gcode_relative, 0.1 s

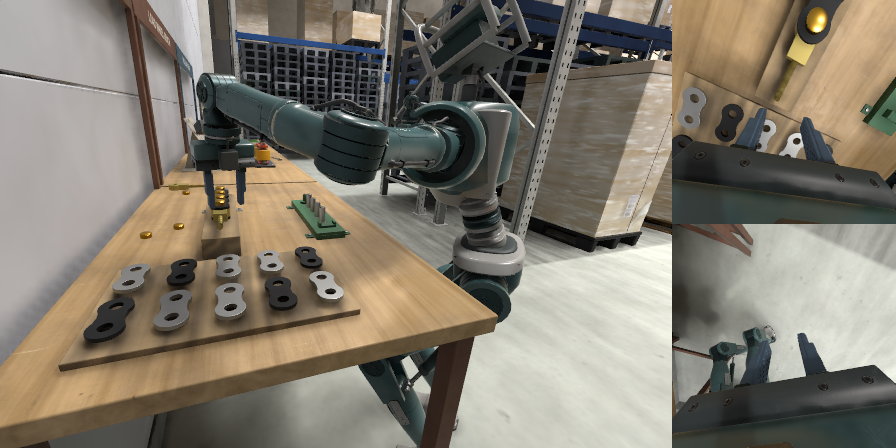R 298 -451 166, 1 0 -100, -20 -98 -1, 38. L 421 466 132, 11 -8 -99, -49 -87 1, 48. Base. Camera -65 911 307, 43 -84 -33, -88 -46 4

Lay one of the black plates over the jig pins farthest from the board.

T2 G91 G1 X-2.4 Y20.9 Z0.9 A1.0 B1.4 C-2.9 S48.3
